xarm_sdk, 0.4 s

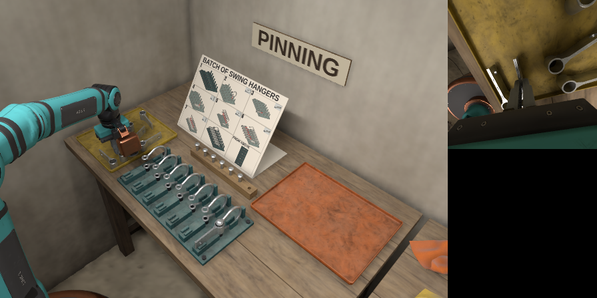R 486 416 35, 0 0 -100, 99 10 0, 4. Base. Camera 258 -609 900, 42 62 -66, 83 -56 0
arm.set_servo_cartesian([485.7, 416.2, 34.6, -179.7, 0.2, 95.9])
arm.set_gripper_position(34)
base.move(0.0, 0.0, 0.0)

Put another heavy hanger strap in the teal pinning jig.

arm.set_servo_cartesian([488.9, 403.6, 76.4, -179.8, 0.2, 95.9])
arm.set_gripper_position(0)
